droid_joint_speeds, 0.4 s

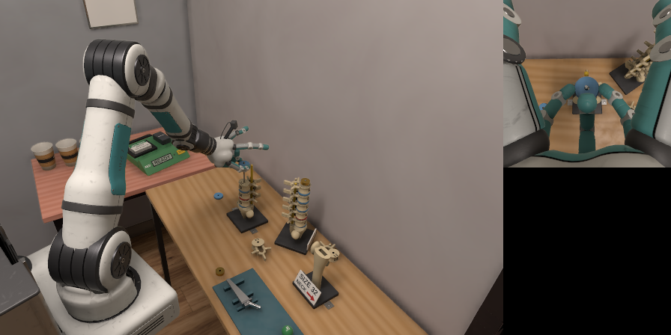R joints -32 30 113 -95 36 -86, 665 208 275, 76 -21 -61, -63 -43 -64, 92, tips 0 -115 132, 103 -33 136, 16 21 148, 12 -17 93, -26 -8 148. Torso joints 733. Base. Camera -75 -541 963, 60 57 -56, 70 -72 1

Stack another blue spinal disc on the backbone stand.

[0.00, 0.28, -0.04, -0.33, 0.04, 0.40, 0.43, 0.000, 0.000, 0.000, 0.000, 0.000, 0.000, 0.000, 0.000, 0.000, 0.000, 0.000, 0.000, 0.000, 0.000, 0.000, 0.000, 0.000, 0.000, 0.000]
